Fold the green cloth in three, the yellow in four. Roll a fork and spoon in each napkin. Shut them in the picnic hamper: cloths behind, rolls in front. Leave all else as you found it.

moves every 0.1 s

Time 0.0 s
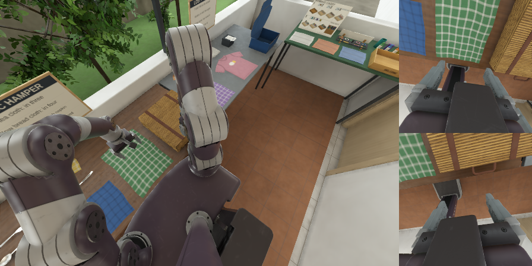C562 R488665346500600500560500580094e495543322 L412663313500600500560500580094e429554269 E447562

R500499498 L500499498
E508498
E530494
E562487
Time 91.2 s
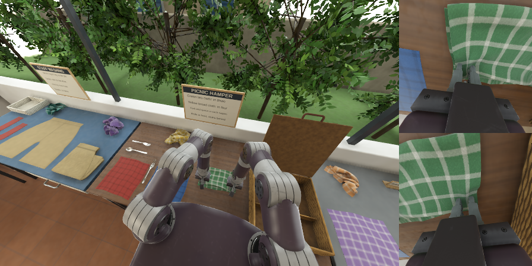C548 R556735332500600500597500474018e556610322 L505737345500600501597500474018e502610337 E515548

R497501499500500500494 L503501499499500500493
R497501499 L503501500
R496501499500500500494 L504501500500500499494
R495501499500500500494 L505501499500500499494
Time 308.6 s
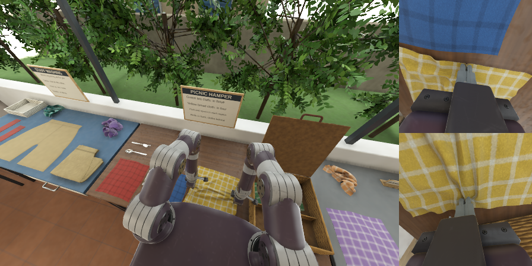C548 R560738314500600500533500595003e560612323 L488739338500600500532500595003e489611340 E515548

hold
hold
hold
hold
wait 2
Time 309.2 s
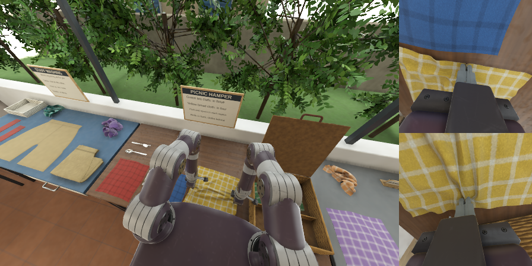C548 R560738314500600500533500595003e560612323 L488739338500600500532500595003e489611340 E515548

hold
hold
hold
hold
hold
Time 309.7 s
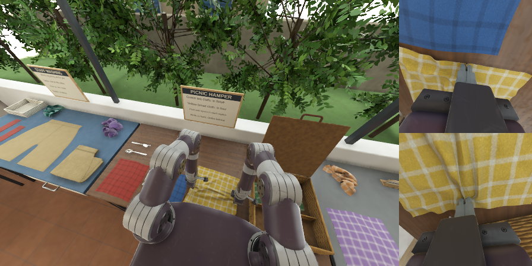C548 R560738314500600500533500595003e560612323 L488739338500600500532500595003e489611340 E515548

hold
hold
hold
hold
hold
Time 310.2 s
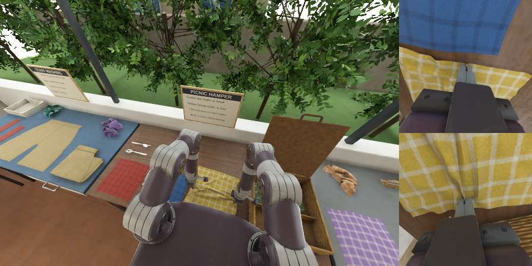C548 R560738314500600500532500595003e560612323 L488739338500600500532500595003e489611340 E515548

hold
hold
hold
hold
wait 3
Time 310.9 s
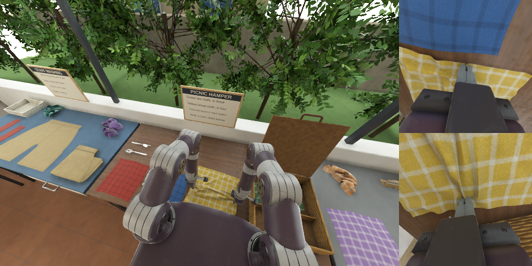C548 R560738314500600500532500595003e560612323 L488739338500600500532500595003e489611340 E515548

hold
hold
hold
hold
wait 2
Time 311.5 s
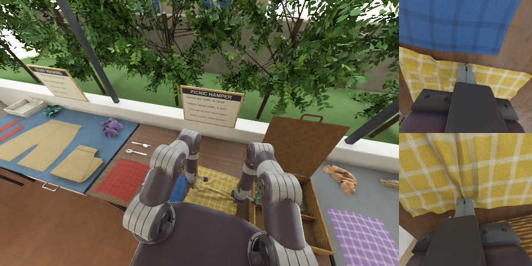C548 R560738314500600500532500595003e560612323 L488739338500600500532500595003e489611340 E515548

hold
hold
hold
hold
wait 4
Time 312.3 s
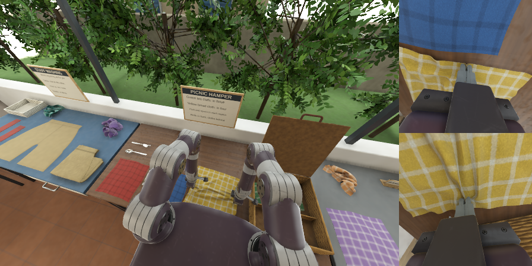C548 R560738314500600500532500595003e560612323 L488739338500600500532500595003e489611340 E515548

hold
hold
hold
hold
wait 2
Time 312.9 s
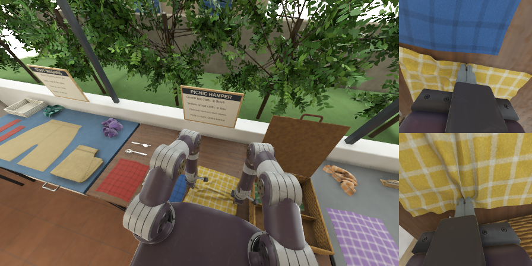C548 R560738314500600500532500595003e560612323 L488739338500600500532500595003e489611340 E515548

hold
hold
hold
hold
hold
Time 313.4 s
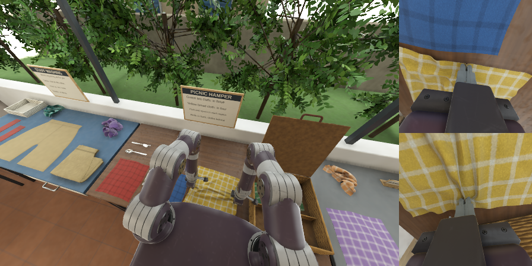C548 R560738314500600500532500595003e560612323 L488739338500600500532500595003e489611340 E515548

hold
hold
hold
hold
hold
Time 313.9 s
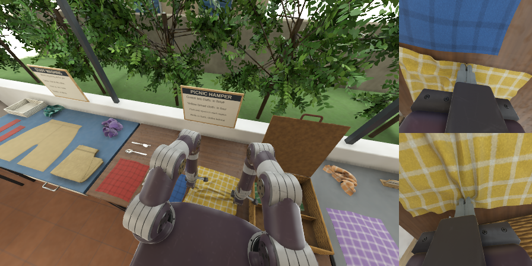C548 R560738314500600500532500595003e560612323 L488739338500600500532500595003e489611340 E515548

hold
hold
hold
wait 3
L500503500
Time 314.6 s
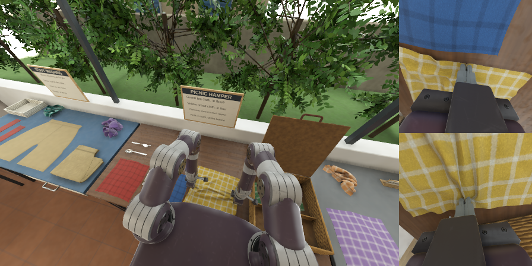C548 R560738314500600500532500595003e560612323 L488739338500600500532500595003e489611340 E515548

hold
hold
hold
hold
hold
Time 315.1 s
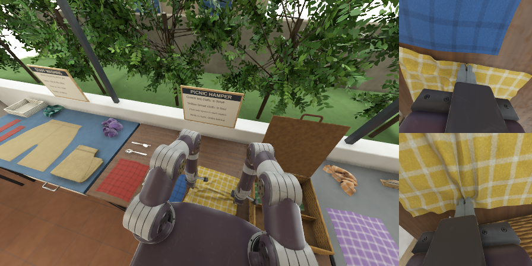C548 R560738314500600500532500595003e560612323 L488739338500600500532500595003e489611340 E515548

hold
hold
hold
hold
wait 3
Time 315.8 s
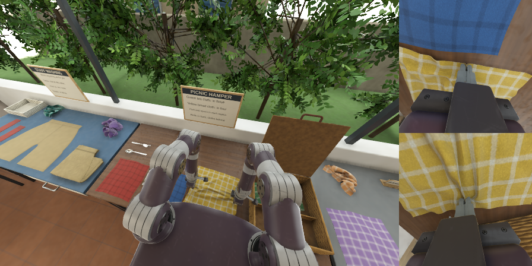C548 R560738314500600500532500595003e560612323 L488739338500600500532500595003e489611340 E515548

hold
hold
hold
hold
hold
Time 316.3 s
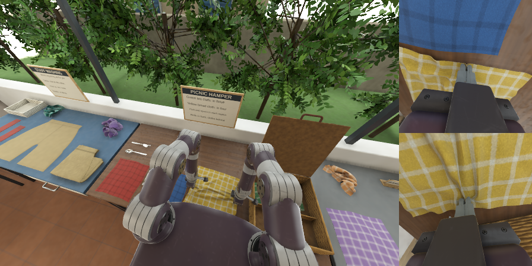C548 R560738314500600500532500595003e560612323 L488739338500600500532500595003e489611340 E515548

hold
hold
hold
hold
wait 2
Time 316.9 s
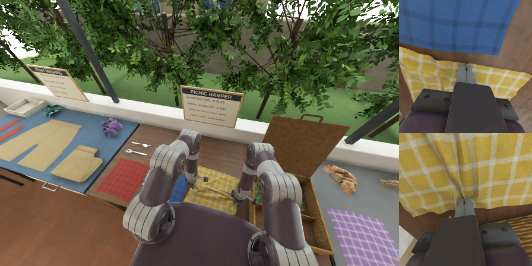C548 R560738314500600500532500595003e560612323 L488739338500600500532500595003e489611340 E515548

hold
hold
hold
hold
hold
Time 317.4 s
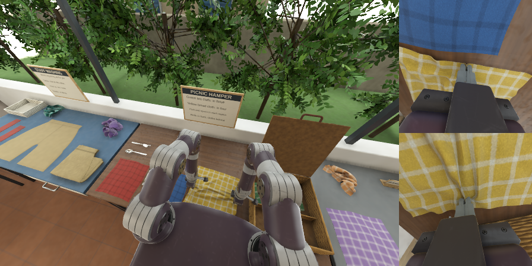C548 R560738314500600500532500595003e560612323 L488739338500600500532500595003e489611340 E515548

hold
hold
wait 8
R500500499501500500500 L499500499
R500496499 L499496499501500499500
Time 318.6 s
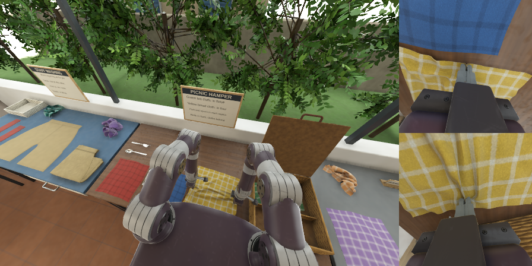C548 R559737313500600501532499595003e560612322 L488739338500600500532500595003e489611339 E515548

R500490498502500500500 L499490499502500499500
R500484498 L500484498
R500481497502500499500 L500481498502500500500
R500480498502500499500 L499480499502500499500
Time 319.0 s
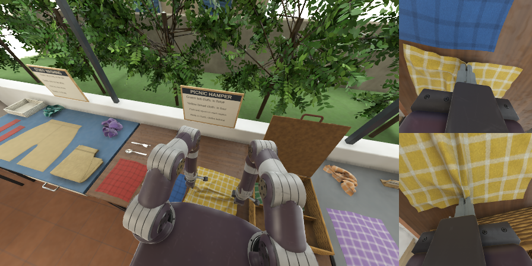C548 R559731312501600503532497595003e560607322 L488732337500600503532497595003e489606338 E515548

R500479499502500499500 L499479499502500499500
R500478499502500499500 L500478500502500499500
R500476499503501499500 L500477500503501499500
R500475500504501499500 L501475501504501499500
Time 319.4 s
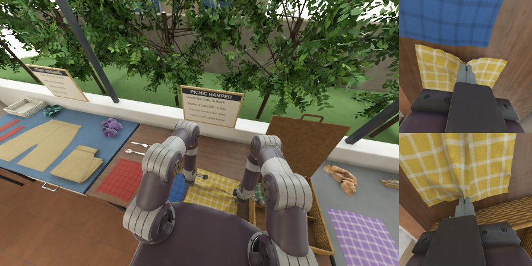C548 R560721312502600507533493594003e559598320 L488723337502600507533493594003e488597336 E515548

R500472501505502498500 L501472503506502498500
R500470501505503497500 L502469505507503497500
R500468501506503497500 L503469508507503497500
R500469501506503498500 L503470510507503497500
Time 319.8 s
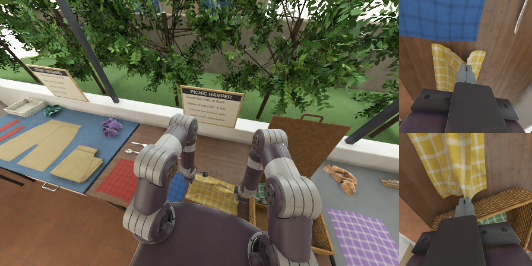C548 R560709313506599515536484592003e557586316 L489710341507598516536482592003e486585333 E515548

R501473501505504498500 L504473511508504497500
R501476501505505498500 L505476512508505497500
R503478500504507498500 L509478515507507497500
R504480500504509498500 L513479519507509496500
